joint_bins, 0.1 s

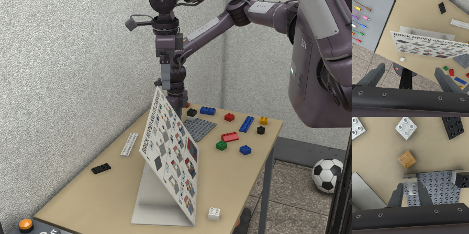R joints 82 62 -115 77 -57 3 -43, 468 -451 57, 0 0 -100, -52 -86 0, 31. L joints 152 -4 -138 90 -35 62 -172, 483 -12 446, 0 0 -100, 0 -100 0, 110. Torso joints 875. Base. Camera 442 1041 902, 2 -87 -48, -100 -1 -1

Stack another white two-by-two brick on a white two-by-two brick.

127 128 128 127 129 128 128 0 128 128 128 128 128 128 128 255 128 128 128 128
